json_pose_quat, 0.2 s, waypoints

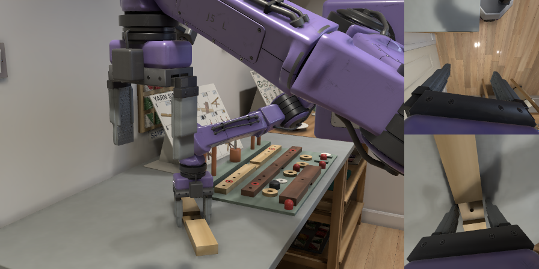R 445 35 12, 0 0 -100, -78 -63 0, 62. L 260 500 354, 0 0 -100, -98 21 0, 94. Base. Camera -24 935 490, 43 -87 -24, -90 -44 0
{"right": {"position": [0.445, 0.035, 0.012], "rotation": [0.000, 0.902, -0.431, 0.001], "gripper": 0.062}, "left": {"position": [0.260, 0.500, 0.354], "rotation": [0.002, -0.628, 0.778, 0.001], "gripper": 0.094}, "base": [0.000, 0.000, 0.000]}

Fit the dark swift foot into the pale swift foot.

{"right": {"position": [0.444, 0.034, 0.027], "rotation": [-0.001, 0.902, -0.431, 0.000]}, "left": {"position": [0.260, 0.501, 0.354]}}
